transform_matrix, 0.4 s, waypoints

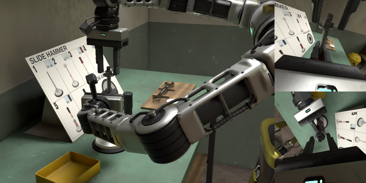R 500 -5 246, 0 0 -100, 99 -17 0, 41. L 501 -24 168, 8 -100 -1, -100 -8 0, 12. Base. Camera 176 963 546, 22 -91 -34, -97 -24 -1
right matrix: 0.172 0.985 0.002 0.500 0.985 -0.172 0.004 -0.005 0.004 0.001 -1.000 0.246; gripper: 0.041
left matrix: -0.002 -0.997 0.076 0.501 -0.015 -0.076 -0.997 -0.024 1.000 -0.003 -0.015 0.168; gripper: 0.012
base: 0.000 0.000 0.000

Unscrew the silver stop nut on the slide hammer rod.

right matrix: 0.856 0.517 -0.001 0.501 0.517 -0.856 0.002 -0.005 0.001 -0.002 -1.000 0.246
left matrix: -0.003 -0.997 0.073 0.500 -0.022 -0.072 -0.997 -0.022 1.000 -0.005 -0.022 0.154; gripper: 0.000
base: -0.001 0.000 0.000
